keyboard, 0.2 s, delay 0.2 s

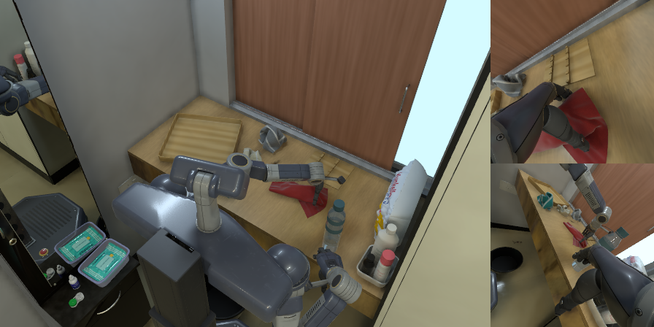R 233 1303 758, -3 98 21, -11 -21 97, 96, tips 15 -12 123, 21 105 125, 4 106 125, -13 107 122, -28 104 102. L 281 1414 1197, -3 99 -11, -25 -11 -96, 96, tips 15 12 123, 21 -104 125, 4 -106 126, -13 -107 122, -28 -105 102. Base. Camera 2235, -1 72 70, 100 1 0

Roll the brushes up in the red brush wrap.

L> a5 s5 e1
